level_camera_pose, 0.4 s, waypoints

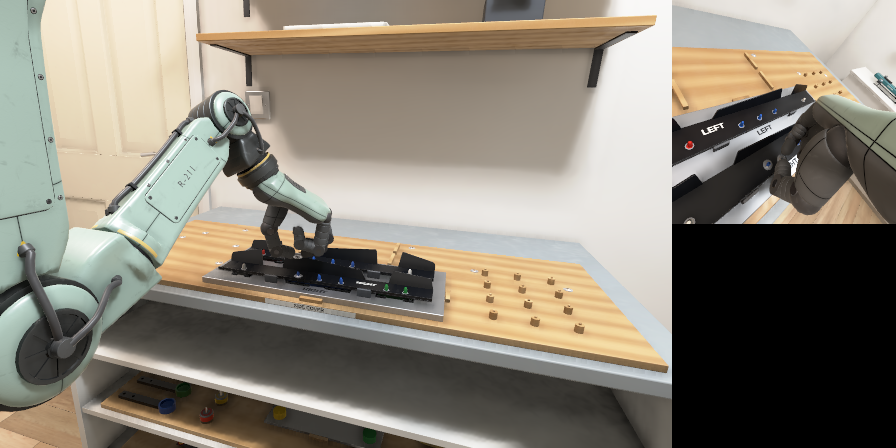R -59 241 622, -5 99 9, 98 3 21, 1, tips 22 40 129, 25 69 131, 8 52 85, -13 50 75. Base. Camera 312, 1 27 96, 100 -3 0
R485560406495599509598503521001t500500500i500500500m500500500r500500500 B500500500

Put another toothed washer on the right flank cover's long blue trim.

R494563399496600509598503518000t500502499i500498499m500500501
